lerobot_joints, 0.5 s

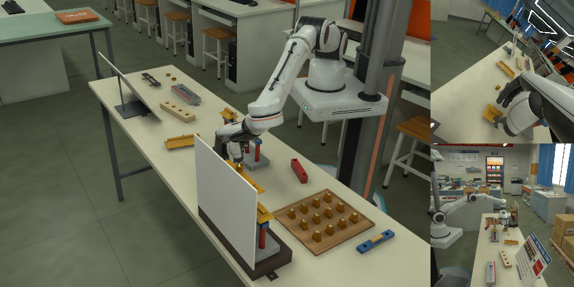R joints -53 62 49 -71 114 90, 574 448 55, 2 -6 -100, 35 -93 6, 31, tips 21 40 176, 34 93 178, 9 93 178, -14 57 94, -30 55 84. Torso joints 476. Base. Camera 789 1483 781, -14 -84 -52, -98 18 -2
{"j1.pos": -52.6, "j2.pos": 62.0, "j3.pos": 48.8, "j4.pos": -71.0, "j5.pos": 114.1, "j6.pos": 89.8, "grip.pos": 23, "thumb_x.pos": 21.3, "thumb_y.pos": 40.3, "thumb_z.pos": 176.5, "index_x.pos": 33.5, "index_y.pos": 92.6, "index_z.pos": 177.9, "middle_x.pos": 9.1, "middle_y.pos": 92.7, "middle_z.pos": 178.1, "ring_x.pos": -14.3, "ring_y.pos": 56.8, "ring_z.pos": 93.8, "little_x.pos": -30.2, "little_y.pos": 55.4, "little_z.pos": 84.3, "t1.pos": 476.1, "forward.pos": 0.0, "left.pos": 0.0, "turn_left.pos": 0.0}

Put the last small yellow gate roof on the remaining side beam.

{"j1.pos": -52.6, "j2.pos": 63.6, "j3.pos": 48.7, "j4.pos": -70.0, "j5.pos": 112.2, "j6.pos": 91.6, "grip.pos": 23, "thumb_x.pos": 21.2, "thumb_y.pos": 39.4, "thumb_z.pos": 176.7, "index_x.pos": 33.5, "index_y.pos": 92.4, "index_z.pos": 178.0, "middle_x.pos": 9.1, "middle_y.pos": 93.4, "middle_z.pos": 178.2, "ring_x.pos": -14.4, "ring_y.pos": 56.8, "ring_z.pos": 93.8, "little_x.pos": -29.9, "little_y.pos": 55.3, "little_z.pos": 84.2, "t1.pos": 476.1, "forward.pos": 0.1, "left.pos": -0.2, "turn_left.pos": 0.0}
